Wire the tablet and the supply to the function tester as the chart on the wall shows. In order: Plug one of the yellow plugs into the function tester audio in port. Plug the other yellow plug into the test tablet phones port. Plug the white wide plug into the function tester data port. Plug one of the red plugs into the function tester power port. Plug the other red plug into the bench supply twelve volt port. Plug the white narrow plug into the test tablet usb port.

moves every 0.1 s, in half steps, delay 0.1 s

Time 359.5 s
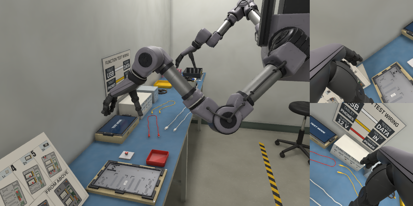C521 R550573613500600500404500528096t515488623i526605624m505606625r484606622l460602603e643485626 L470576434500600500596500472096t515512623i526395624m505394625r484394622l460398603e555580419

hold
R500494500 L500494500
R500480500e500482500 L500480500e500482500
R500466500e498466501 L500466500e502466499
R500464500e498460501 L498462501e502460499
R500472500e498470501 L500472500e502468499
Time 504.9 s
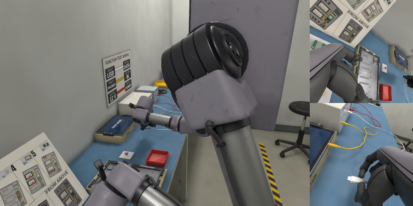C521 R481643530471595509552508585001t515535608i522556610m505545562r488543555l472541551e547599454 L467613389540523589580443479096t515512623i526395624m505394625r484394622l460398603e543593304

R445524516509498495500
R433526519510496497500t502511495i499488492r500500501
R440524518510494497500t503513494i499486491
R457516514t503516492i499484489
R476506506t504518490i499482487
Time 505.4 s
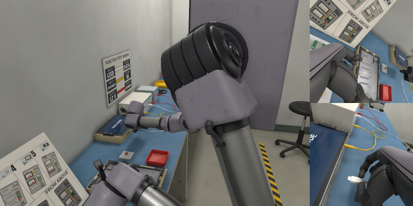C521 R469649534474596514549501587001t515535608i522556610m505545562r488543556l472541551e535595456 L467613389539523589580443479096t515512623i526395624m505394625r484394622l460398603e543593304

R490500503t504517491i499483488
Rt503512494i499487491r500500499l500500499
Rt502510496i499489493
hold
Rl500500501
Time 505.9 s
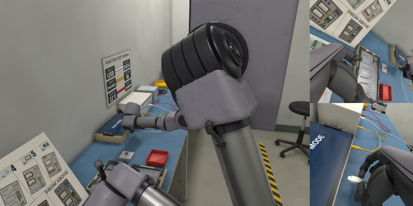C521 R466649535474595515549500587001t516535608i522556610m505545562r488543555l472541550e531593457 L467613389540523589580443479096t515512623i526395624m505394625r484394622l460398603e543593304

hold
R497500499
R491500500
R488500502
R490500503
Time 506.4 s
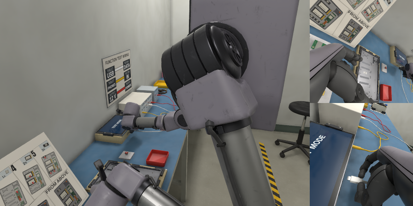C521 R465649535474595515549500587001t515535608i522556610m505545562r488543555l472541551e531593457 L467613389540523589580443479096t515512623i526395624m505394625r484394622l460398603e543593304

R492500502
R492498502
R492498502
R492500502t503511495i499488492r500500501
R492498502t503513493i499486490
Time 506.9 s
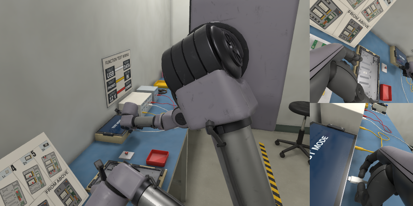C521 R463649536474595515549500587001t515535608i522556610m505545562r488543555l472541551e528591458 L468613389540523589580443479096t515512623i526395624m505394625r484394622l460398603e543593304

Rt504516492i499484489
Rt504518491i499482487
R494498501t505520489i499481485
Rt505522487i498479483
R492498502
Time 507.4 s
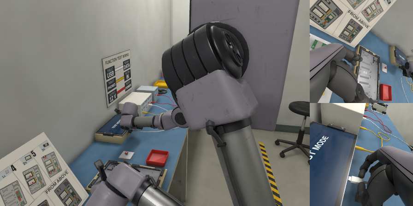C521 R463649536474595515549500587001t515535608i522556609m505545562r488543556l472541551e528591458 L468613389540523589580443479096t515512623i526395624m505394625r484394622l460398603e543593304

R488496504
R484494504
R482492505
hold
R486494503
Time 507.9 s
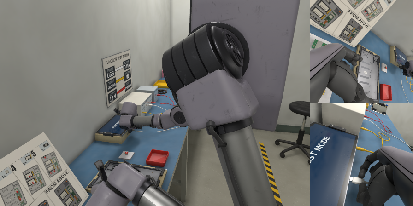C521 R462649536475596515549500587000t512535608i522556609m505545562r488543556l472541551e526590459 L468613389540523589580443479096t515512623i526395624m505394625r484394622l460398603e543593304

hold
hold
hold
Rt510522487
R488496502
R484494504
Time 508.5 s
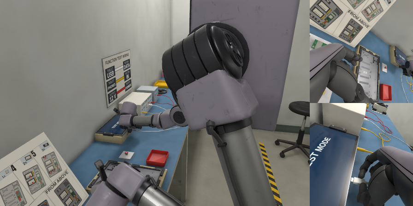C521 R462649536474596515549500587000t511535608i522556609m505545562r488543556l472541551e526590459 L468613389540523589580443479096t515512623i526395624m505394625r484394622l460398603e543593304

R480492504
R478492505
R478492505
hold
hold
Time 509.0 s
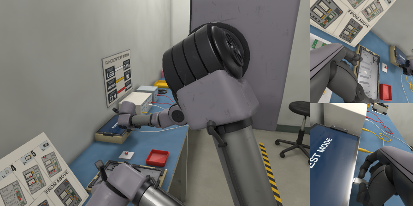C521 R460648537475596515549500587000t512535608i522556609m505545562r488543556l472541551e525589460 L468613389540523589580443479096t515512623i526395624m505394625r484394622l460398603e543593304

hold
hold
R484494504
R480494506
hold
R484494504t510522486
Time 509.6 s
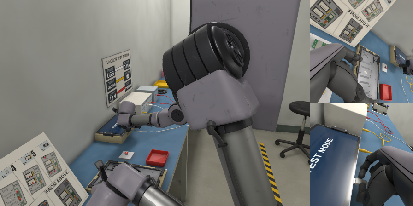C521 R460648537474596515549500587000t512535608i522556609m505545562r488543556l472541551e524588460 L468613389540523589580443479096t515512623i526395624m505394625r484394622l460398603e543593304

hold
hold
R494496501
R500498500500500500500t508517490i499483488
R501500502t502506497i499494496
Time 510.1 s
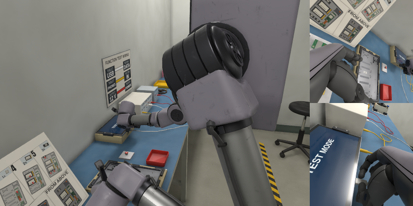C521 R459648537474596515549500587000t513535608i522556609m505545562r488543556l472541551e524588460 L468613389540523589580443479096t515512623i526395624m505394625r484394622l460398603e543593304

Rt499500500i500500499
R500500500t499499500i500501500
Ri500501500
Rt500498500i500502500
Rt500496500i500504500
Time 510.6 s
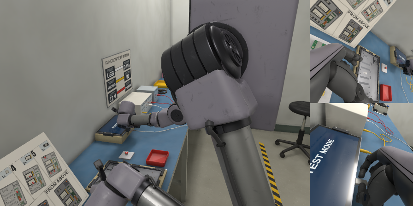C521 R459648537474596515549500587002t513534608i522557609m505545562r488543556l472541551e524589460 L467613389540523589580443479096t515512623i526395624m505394625r484394622l460398603e543593304

Rt501495500i501506500m500499503r500499503l500499502
Rm500498507r500499505l501498505
Rt502498500m500498507r500499505l501498506
R503500501m500500506r500499505l500498505
R512502498496504502500m500501505r500499504l500499503
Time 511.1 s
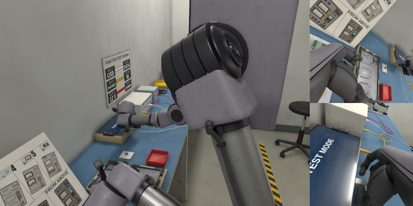C521 R459648537475596514549500587009t515529608i522563609m505543569r488542561l473538556e524589460 L467613389540523589580443479096t515512623i526395624m505394625r484394622l460398603e543593304

R524504494491508505500m500501504r500499504l500500502
R526504493491508505500
R522504495493506504500l500500501
R512502498495504503500
R509502500
